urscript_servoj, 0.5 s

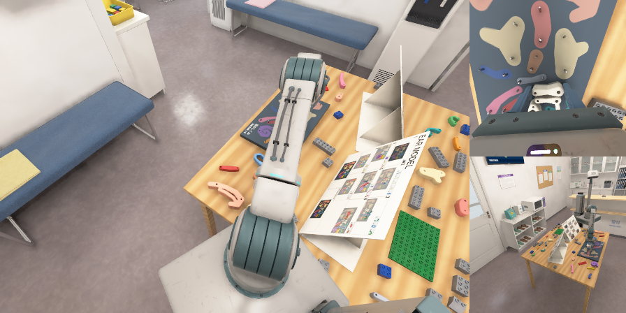R joints 49 68 -7 59 7 53 -1, 473 -525 45, 0 0 -100, -82 -58 0, 62. Torso joints 521. Base. Head -32 54. Camera -15 111 793, 49 -31 -81, -53 -85 0
servoj([0.8484, 1.1881, -0.1148, 1.0342, 0.1305, 0.9255, -0.0153])
rq_move(111)
set_torso([0.521])
set_base([0.000, 0.000, 0.0000])
set_head([-0.5596, 0.9509])

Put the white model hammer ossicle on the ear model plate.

servoj([0.8503, 1.2005, -0.1126, 1.0276, 0.1322, 0.9184, -0.0165])
rq_move(77)
set_base([0.000, 0.000, -0.0002])
set_head([-0.5576, 0.9509])
